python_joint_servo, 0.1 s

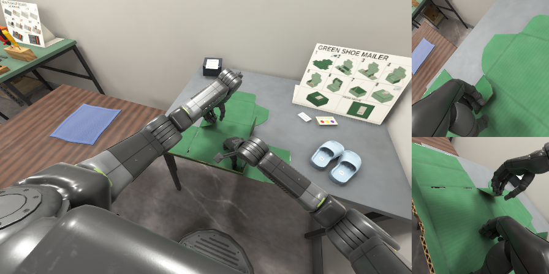R joints 43 13 -68 92 23 -66 34, 450 65 16, 1 0 -100, 82 58 1, 80, tips 14 -3 124, 20 93 126, 4 93 125, -12 95 122, -27 92 108. L joints 59 7 -41 52 18 -102 98, 599 166 69, -8 -30 -95, -24 -92 31, 19, tips 16 -34 122, 21 -69 125, 4 -67 124, -12 -71 122, -28 -73 109. Torso joints 320. Base. Head 20 51. Camera 71 26 625, 57 22 -79, 35 -94 -1
right.servo_j([0.756, 0.228, -1.181, 1.612, 0.401, -1.143, 0.602])
right.gripper.move(0.080)
right.move_thumb(0.014, -0.003, 0.124)
right.move_index(0.020, 0.093, 0.126)
right.move_middle(0.004, 0.093, 0.125)
right.move_ring(-0.012, 0.095, 0.122)
right.move_little(-0.027, 0.092, 0.108)
left.servo_j([1.025, 0.130, -0.708, 0.915, 0.320, -1.775, 1.709])
left.gripper.move(0.019)
left.move_thumb(0.016, -0.034, 0.122)
left.move_index(0.021, -0.069, 0.125)
left.move_middle(0.004, -0.067, 0.124)
left.move_ring(-0.012, -0.071, 0.122)
left.move_little(-0.028, -0.073, 0.109)
torso.move(0.320)
base.move(0.000, 0.000, 0.000)
head.move(0.358, 0.888)

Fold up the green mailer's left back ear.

right.servo_j([0.741, 0.226, -1.195, 1.580, 0.395, -1.129, 0.598])
right.gripper.move(0.078)
right.move_thumb(0.015, 0.001, 0.125)
right.move_index(0.021, 0.094, 0.126)
right.move_little(-0.028, 0.095, 0.106)
left.servo_j([1.018, 0.082, -0.719, 0.835, 0.301, -1.712, 1.725])
left.gripper.move(0.031)
left.move_thumb(0.015, -0.024, 0.124)
left.move_index(0.021, -0.070, 0.125)
left.move_middle(0.004, -0.069, 0.125)
left.move_ring(-0.012, -0.070, 0.122)
left.move_little(-0.028, -0.072, 0.109)
head.move(0.360, 0.886)
